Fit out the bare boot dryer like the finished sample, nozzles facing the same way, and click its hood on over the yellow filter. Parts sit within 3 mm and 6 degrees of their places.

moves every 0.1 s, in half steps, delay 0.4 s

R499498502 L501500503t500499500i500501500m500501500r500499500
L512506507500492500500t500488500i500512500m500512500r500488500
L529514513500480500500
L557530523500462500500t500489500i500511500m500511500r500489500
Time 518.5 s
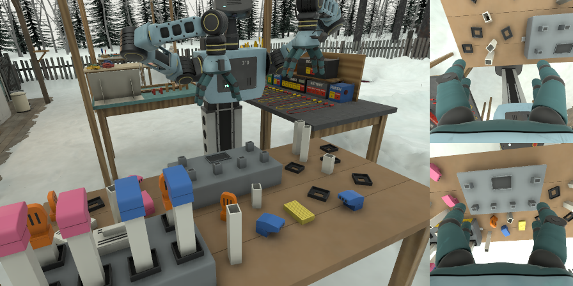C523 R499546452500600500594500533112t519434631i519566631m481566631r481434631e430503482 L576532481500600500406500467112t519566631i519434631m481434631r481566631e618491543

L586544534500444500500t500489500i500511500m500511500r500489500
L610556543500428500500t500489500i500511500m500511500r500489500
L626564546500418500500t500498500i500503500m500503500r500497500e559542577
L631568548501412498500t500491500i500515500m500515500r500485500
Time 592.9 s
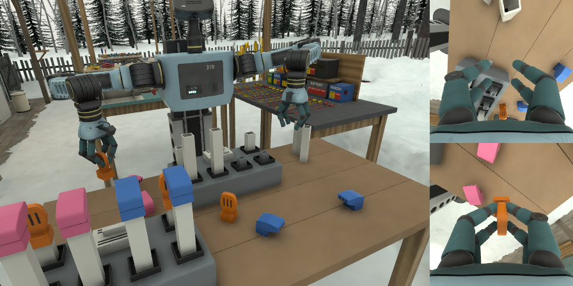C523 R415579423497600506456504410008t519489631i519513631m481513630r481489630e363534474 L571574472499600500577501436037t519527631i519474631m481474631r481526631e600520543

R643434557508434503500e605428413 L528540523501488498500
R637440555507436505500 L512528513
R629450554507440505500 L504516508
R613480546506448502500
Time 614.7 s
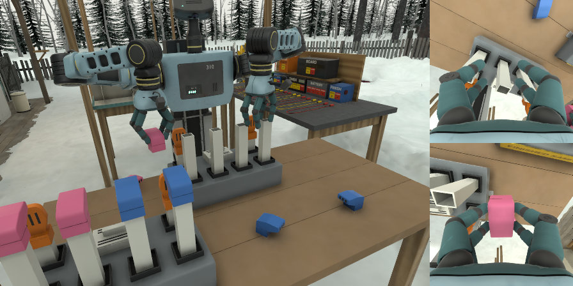C523 R456557418495600501416497447034t519475630i519525631m481525631r481475630e392514448 L534562429499600501444501417052t519534631i519466631m481466631r481534631e569511498

R632476553505512510500e637458497 L590590574500408500500
R617492547504512508500e622462509 L581582585500416500500
R594514539502510505500e598476511 L566572586500428500500
R566532529501508503500 L549558576501444498500
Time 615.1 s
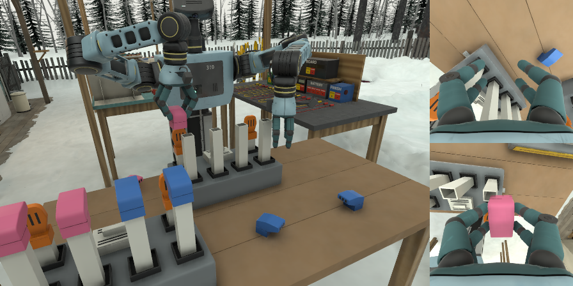C523 R476546425490599504412493452034t519475630i519525631m481525631r481475630e412506443 L550577430500600501496501400052t519534631i519466631m481466631r481534631e578516503

R539542516 L532544559503458499500
R519536507 L518530539503474499500
R506522502 L509516522
hold
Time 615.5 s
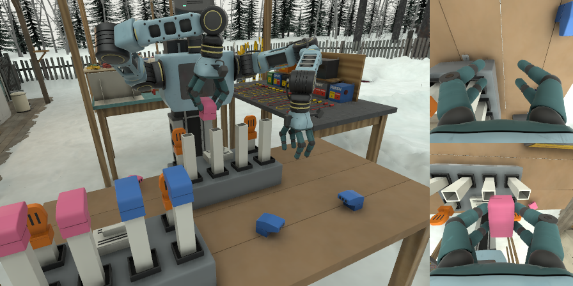C523 R495546432484599507410489458034t519475630i519525631m481525631r481475630e430501445 L564591443499600500542500409052t519534631i519466631m481466631r481534631e589519515

R499502502
L497498501500500500500
hold
hold
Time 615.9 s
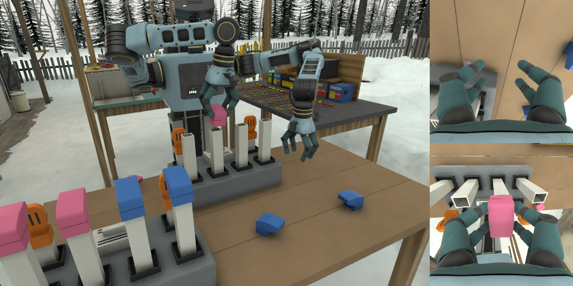C523 R499551433484598507410489459034t519475630i519525631m481525631r481475630e432503444 L568596449500600501555501417052t519534631i519466631m481466631r481534631e592520519

hold
R496500500 L497498501
R494500500 L496498500
hold
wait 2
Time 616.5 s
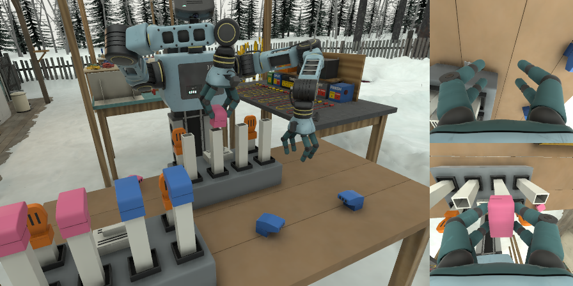C523 R499551433485599507409489459034t519475630i519525631m481525631r481475630e432503444 L568596449500600501555501417052t519534631i519466631m481466631r481534631e592520519

hold
R497506503501500503500
R497512503
R497514503
R497512503
R494508504
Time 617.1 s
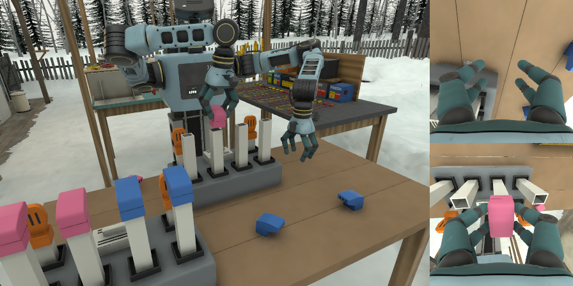C523 R498552433485599507409489459034t519475630i519525631m481525631r481475630e432503444 L567596449500600501555501417052t519534631i519466631m481466631r481534631e591520518

R490504505
R488502504t500519494
R488500504
R490502505500500496500
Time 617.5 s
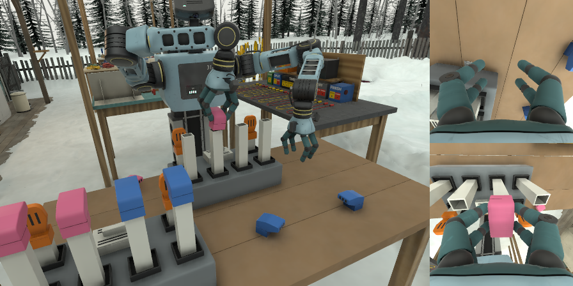C523 R498554433483598508410488459034t519475630i519525631m481525631r481475630e432504443 L567596449500600501555501417052t519534631i519466631m481466631r481534631e591520518

R492506505495500490500
R493512506492500482500
R493518506489500479500
R494520504491500479500
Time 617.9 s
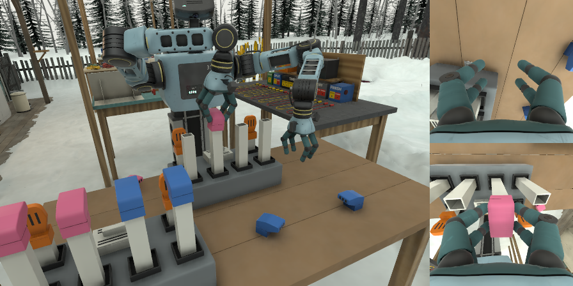C523 R497554434484598508410488459034t519475630i519525631m481525631r481475630e430504443 L567596449500600501555501417052t519534631i519466631m481466631r481534631e591520518

R494520504493500485500
R497518503495500490500
R497514501
hold
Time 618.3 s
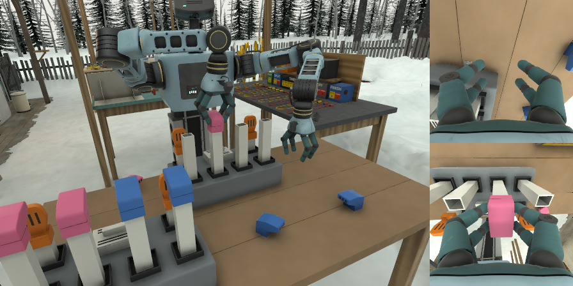C523 R496557434493600503409495459034t519475630i519525631m481525631r481475630e423505443 L567596449500600501555501417052t519534631i519466631m481466631r481534631e591520518

hold
hold
hold
Rt500510498i500483495m500483495r500516495
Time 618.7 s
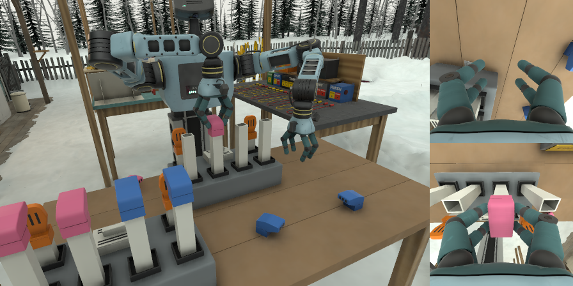C523 R496560434499600500409499459034t519475630i519525631m481525631r481475630e420506442 L567596449500600501555501417052t519534631i519466631m481466631r481534631e591520518

Rt500501500i500501500m500501500r500501500
Rt500498500i500502500m500502500r500498500
Rt500496500i500504500m500504500r500496500
R499500504t500494500i500506500m500506500r500494500
Rt500494500i500506500m500506500r500494500
Rt500497501i500504500m500504500
Rr500498500
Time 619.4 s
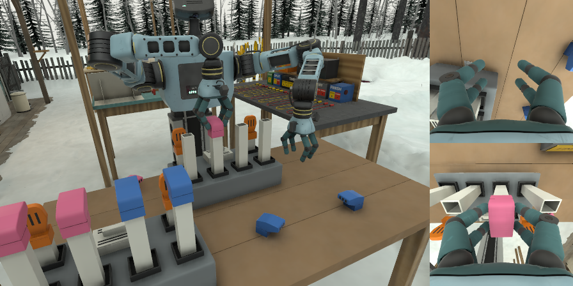C523 R496560434499600500409499459039t519473630i519528631m481528631r481473631e420506442 L567596449500600501555501417052t519534631i519466631m481466631r481534631e591520518

R497488501
R497468501
R498444499500506500500t500499500
R501430496500514500500
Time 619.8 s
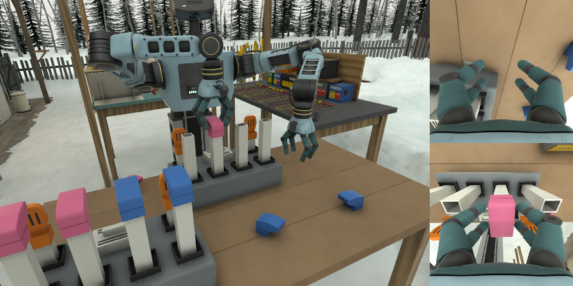C523 R496560434499600500409499459050t519467631i519533631m481533631r481467631e420506442 L567596449500600501555501417052t519534631i519466631m481466631r481534631e591520518

R503432491500530500500i500501500m500501500r500499500e514470514 L499498502
R506448483500548500500t500499500e516472514
R507470475500570500500
R507488469498588499500
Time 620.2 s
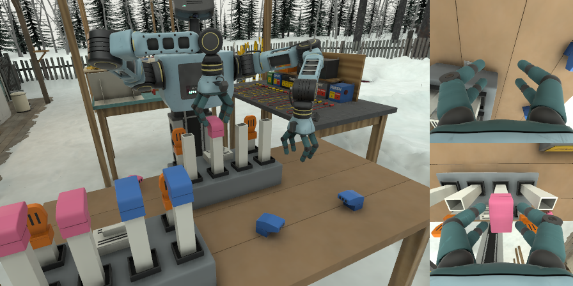C523 R496555434499600500408499461050t519467631i519533631m481533631r481467631e420504443 L567596449500600501555501417052t519534631i519466631m481466631r481534631e591520518

R509498463498600499500
R510502461497606501500
R511504459497608501500
R511506459497608501500
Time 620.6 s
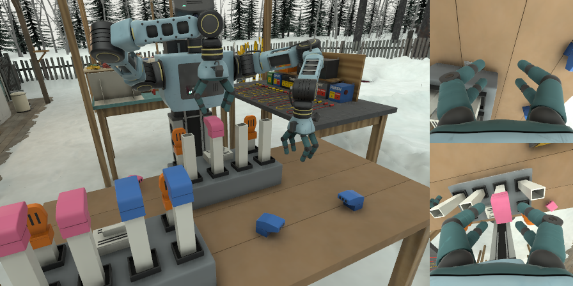C523 R497547431499600501401499489052t519466631i519534631m481534631r481466631e423500445 L567596449500600501555501417052t519534631i519466631m481466631r481534631e591520518

R511506459498608499500e528492506
R511506459498608499500
R511508459498608499500
R511514459498608499500
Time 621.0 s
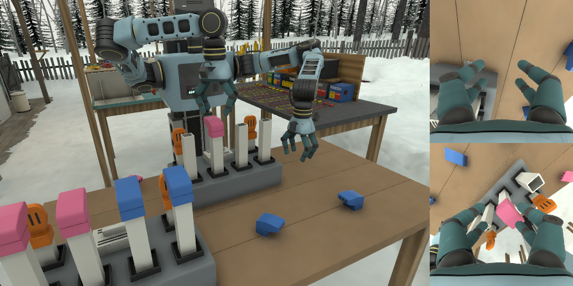C523 R499547424499600501412499548052t519466631i519534631m481534631r481466631e427499446 L567596449500600501555501417052t519534631i519466631m481466631r481534631e591520518

R510528461497604501500
R509548463497598501500
R508570467498590499500
R505590470498580499500
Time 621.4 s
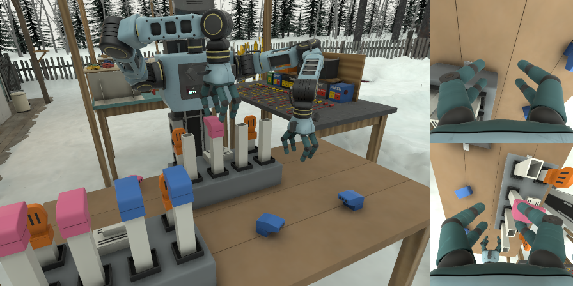C523 R501548417499600501457499590052t519466631i519534631m481534631r481466631e431498447 L567596449500600501555501417052t519534631i519466631m481466631r481534631e591520518

R503594474498570499500
R502590477498558499500
R502574484500546500500e520526492
R502556490500534500500
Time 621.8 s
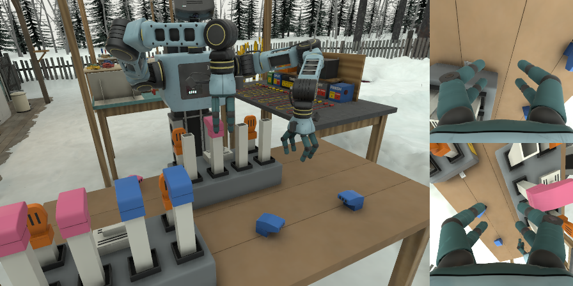C523 R503557411499600501511499599052t519466631i519534631m481534631r481466631e435501445 L567596449500600501555501417052t519534631i519466631m481466631r481534631e591520518

R500536494500522500500
R499518497498512499500
hold
hold
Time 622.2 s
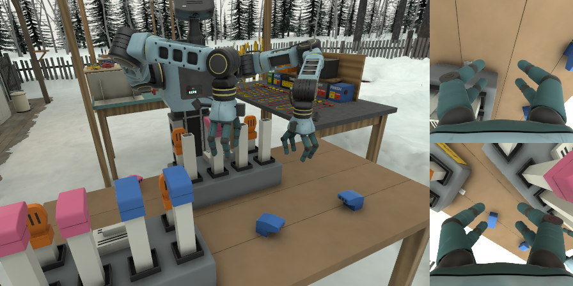C523 R504571407499600501543500590052t519466631i519534631m481534631r481466631e438506444 L567596449500600501555501417052t519534631i519466631m481466631r481534631e591520518

hold
hold
B505506497
B513515491
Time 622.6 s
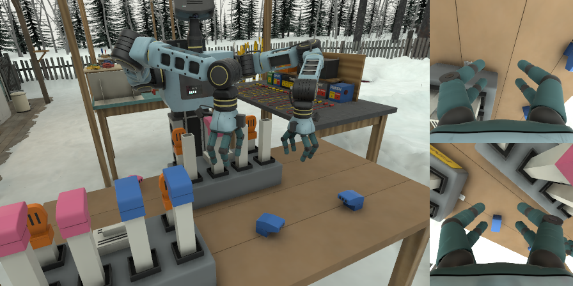C523 R504575406499600501550500587052t519466631i519534631m481534631r481466631e438506443 L567596449500600501555501417052t519534631i519466631m481466631r481534631e592520518

B522526484
B529535478
B536543474
B540547471
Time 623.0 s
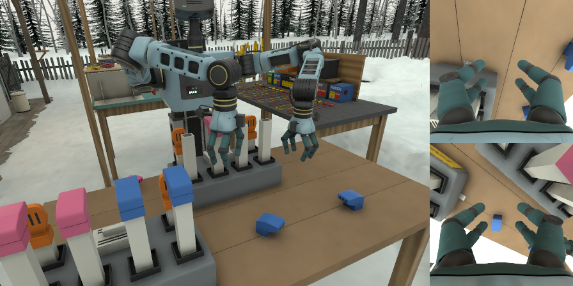C523 R504574405500600500550500586052t519466631i519534631m481534631r481466631e441506443 L568595447500600501554500416052t519534631i519466631m481466631r481534631e594520516

B541548470
B540547471
B537543474
B532537477
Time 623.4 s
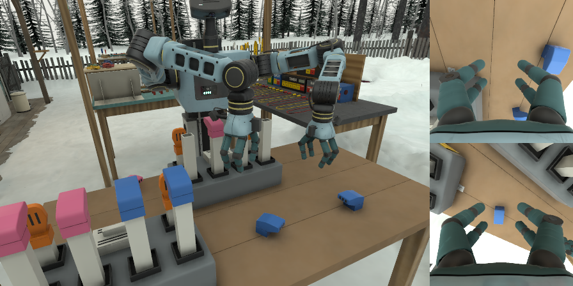C523 R516575396499600500556500583052t519466631i519534631m481534631r481466631e454507439 L583596433500600501548501412052t519534631i519466631m481466631r481534631e613520501

B524528482
B515518489
B506508496
hold
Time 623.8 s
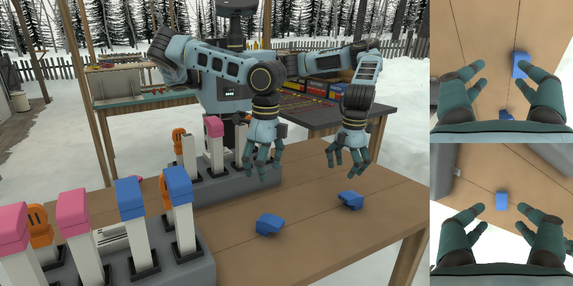C523 R528575385499600501563500578052t519466631i519534631m481534631r481466631e469506433 L598596417500600501541501409052t519534631i519466631m481466631r481534631e632520483

hold
hold
hold
hold
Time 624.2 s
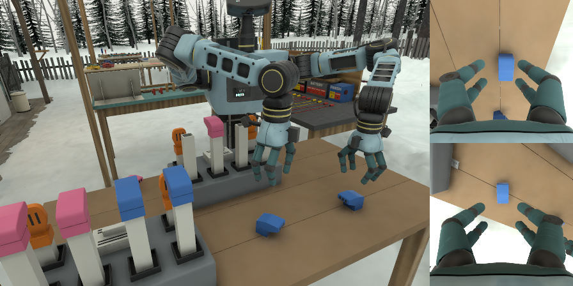C523 R530575383499600500564500577052t519466631i519534631m481534631r481466631e472506432 L601596413500600501539501408052t519534631i519466631m481466631r481534631e637520478

hold
hold
hold
hold
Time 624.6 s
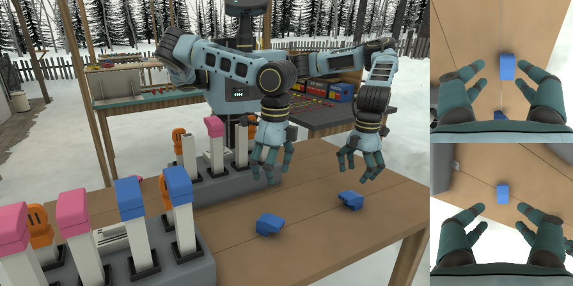C523 R530575382499600501564500577052t519466631i519534631m481534631r481466631e473506431 L601596413500600501540501408052t519534631i519466631m481466631r481534631e637520478

hold
R500502506 L492518488
R502510511498498499500 L482534479
R500546511 L477546470498498499500
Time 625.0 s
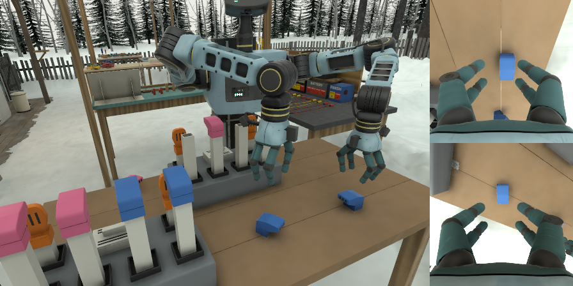C523 R530575383499600500564500577052t519466631i519534631m481534631r481466631e472506431 L600596414500600501539501408052t519534631i519466631m481466631r481534631e637520478

R500588506 L476542472
R499616504 L484528481
R499620502e508568477
R499610504e505568481 L498504499
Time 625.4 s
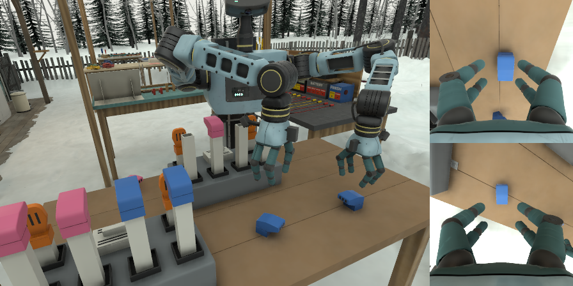C523 R531577384499600500564501577052t519466631i519534631m481534631r481466631e472507431 L599600411500600501540501408052t519534631i519466631m481466631r481534631e634522474

R499598504
R499582504
R499568502
R499554502
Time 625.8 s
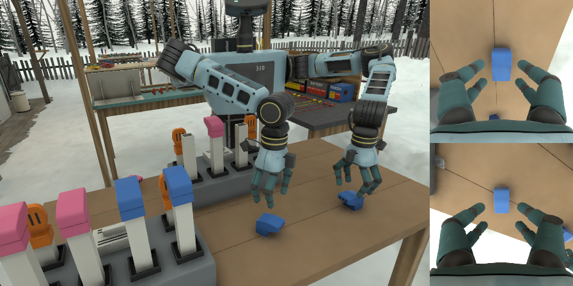C523 R531596384499600500564500577052t519466631i519534631m481534631r481466631e473516428 L597604408500600500540500408052t519534631i519466631m481466631r481534631e632524471

R499542502t500505500i500495500m500495500r500505500
R499530504
R499520502t500505500i500495500m500495500
Rt500505500i500495500m500495500r500504500
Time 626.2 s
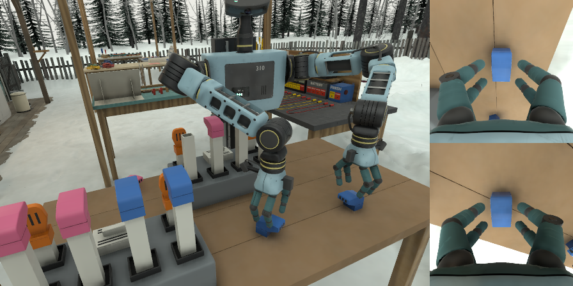C523 R531609384499600500564500577052t519466631i519534631m481534631r481466631e475523427 L597604408500600500540500408052t519534631i519466631m481466631r481534631e632524472

R497504501t500505500i500495500m500495500r500504500
Rt500505500i500495500m500495500r500504500
Rt500499500i500501500m500500501r500504500
Rt500508498i500488497m500489497r500511498
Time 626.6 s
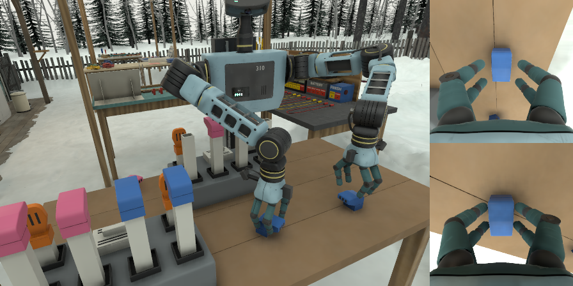C523 R531613384500600500564500577041t519472631i519529631m481529631r481471631e475526426 L597604408500600500540500408052t519534631i519466631m481466631r481534631e632524472

R499496502t500516495i500476492m500476492r500523493
R498476506500496500500t500523492i500466486m500466485r500531487
R497452509500490500500t500521492m500468486
R493432525498470499500
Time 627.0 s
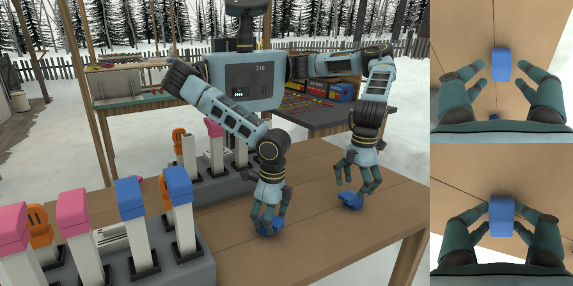C523 R531614384500600500564500577038t519474631i519527631m481527631r481474631e475526426 L597604408500600500540500408052t519534631i519466631m481466631r481534631e632524472

R489420543496448499500
R482414560496426499500
R479408569497412497500
R479406573497404497500
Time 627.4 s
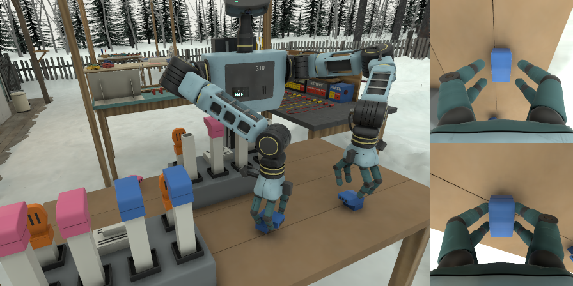C523 R530608385500600499559501581034t519476630i519526631m481525631r481475631e473522427 L597604408500600500540500408052t519534631i519466631m481466631r481534631e632524472

R478408577498400495500e433452526
R478408577498400495500e434460529
R478408577498400495500
R476406576500400496500
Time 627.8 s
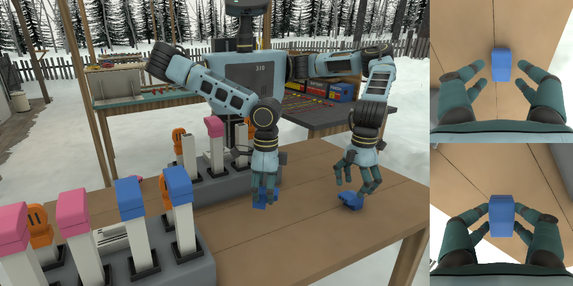C523 R528593395502600497517503598034t519476630i519526631m481525631r481475631e462512430 L597604408500600500540500408052t519534631i519466631m481466631r481534631e632524472

R477406575500400496500
R477406575502400494500
R479408575502400494500
R479408575502400494500
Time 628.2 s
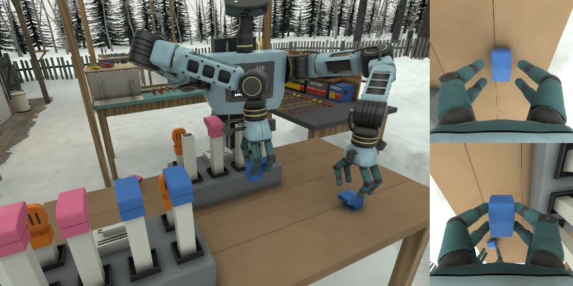C523 R524578407507600497462505592034t519476630i519526631m481525631r481475631e450506435 L597604408500600500540500408052t519534631i519466631m481466631r481534631e632524472

R479408575504400495500e469490521
R479408575504400495500e478486520
R479410573506402496500
R480422572506406496500
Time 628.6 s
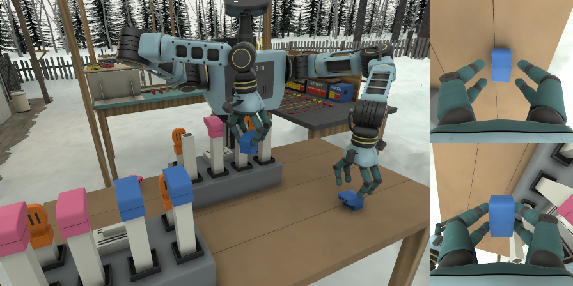C523 R521563419510599502418507557034t519476630i519526631m481525631r481475631e441505439 L597604408500600500540500408052t519534631i519466631m481466631r481534631e632524472

R482440566507412498500
R485476558507422498500
R486510548507436498500
R491536535504454500500
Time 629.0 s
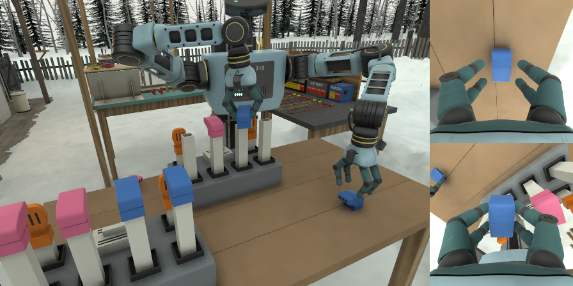C523 R517548431510599509401509505034t519476630i519526631m481525631r481475631e438503443 L597604408500600500540500408052t519534631i519466631m481466631r481534631e632524471

R494544521503472499500
R496534511
hold
R499504504500498500500
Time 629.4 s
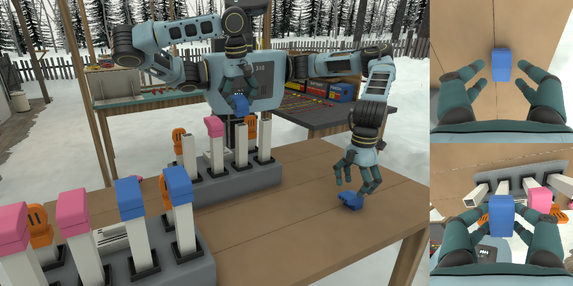C523 R515547440506599515406511467034t519476630i519526631m481525631r481475631e437505442 L597604408500600500540500408052t519534631i519466631m481466631r481534631e632524471

L499498502
hold
hold
hold
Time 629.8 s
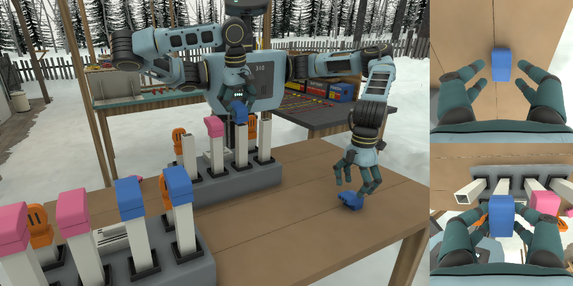C523 R515551441505599516408511461034t519476630i519526631m481525631r481475631e436507441 L597604408500600500540500408052t519534631i519466631m481466631r481534631e632524471

R502508501502498501500 L499520502
R506516502e508498496 L499540502
R506518500 L499550502
R504512501 L499544502t500495500i500505500m500505500r500495500
R502508505 L499530502
R501504509 L499520502500500500500t500495500i500505500m500505500r500495500
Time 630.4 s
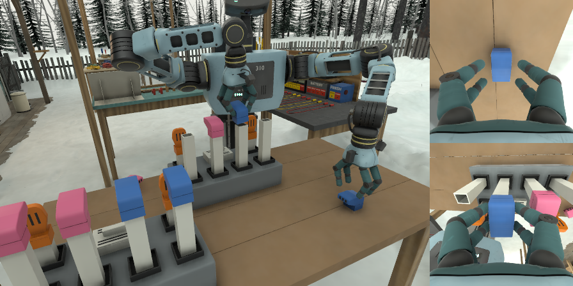C523 R515552441505598517409511461034t519476630i519526631m481525631r481475631e437507441 L597607408500600500540500408052t519534631i519466631m481466631r481534631e632525471

R502502511 Lt500495500i500505500m500505500r500495500
R502500511 Lt500495500i500505500m500505500r500495500
R502504511495498502500 Lt500495500i500505500m500505500r500495500
R501506509490500503500 Lt500500499i500500501m500501500r500495500
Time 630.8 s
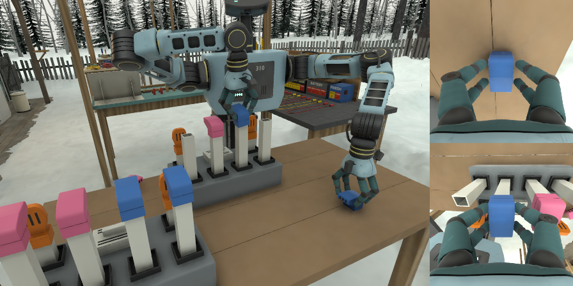C523 R516554441505598517409511460034t519476630i519526631m481525631r481475631e437506441 L597613408500600500540500408043t519529631i519470631m481470631r481530631e631528470

R501514509483500506500 Lt500493498i500512497m500511497r500488497
R502518507476500506500 Lt500484495i500524492m500524492r500477492
R502520507476500506500 Lt500478492i500534485m500534486r500468486
R500520506482500504500 Li500532486
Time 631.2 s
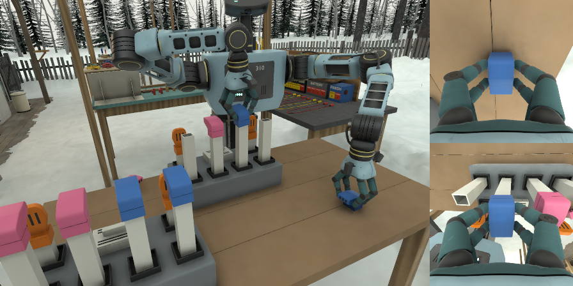C523 R516555443504599515409510460034t519476630i519526631m481525631r481475631e438506441 L597614408500600501540500408038t519526631i519472631m481472631r481526631e631529470

R499516504 Lt500480493
R499514504495500502500 L499500502
R499508502t500519494m500468486r500530487
hold
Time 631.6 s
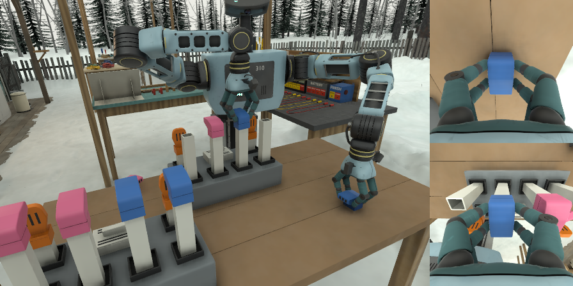C523 R516558443500600503409501459034t519476630i519526631m481525631r481475631e440504441 L597614408500600501540500408034t519524630i519474631m481474631r481524631e631529470

hold
hold
hold
hold
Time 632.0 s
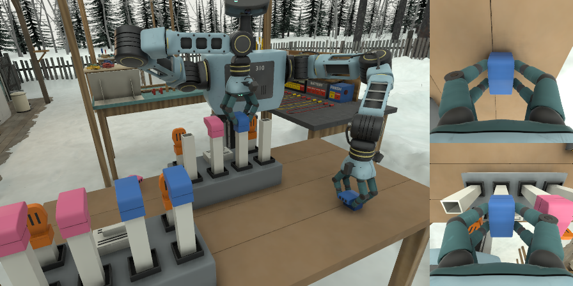C523 R516560443499600501409499459034t519475630i519526631m481525631r481475631e440504440 L597614408500600501540500408034t519524630i519474631m481474631r481524631e631529470

L501500503
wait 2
Rt500510498i500483495m500483495r500516495 L499478504500502500500
Rt500501500i500501500m500501500r500501500 L493456508500506500500
Rt500498500i500502500m500502500r500498500 L476430519497518501500
Rt500496500i500504500m500504500r500496500 L455414535497534501500
Rt500493500i500506500m500506500r500493500 L436400547495548502500
R499496502t500493500m500506500r500493500 L424392557495558502500e507446522
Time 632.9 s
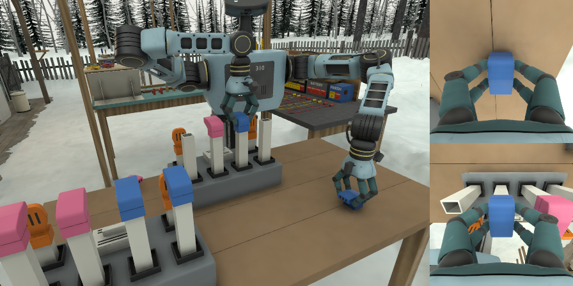C523 R516560443499600501409500459036t519475631i519526631m481526631r481474631e440504440 L597611408500600501539501408034t519524630i519474631m481474631r481524631e631528470

R499476502t500496500m500504500r500496500 L418388561496564505500
R497452503500502500500i500501500 L416386565498566506500
R484432503500510500500 L416386565497566508500
R465426502500524500500t500499500i500501500m500501500r500499500 L416386567497566508500
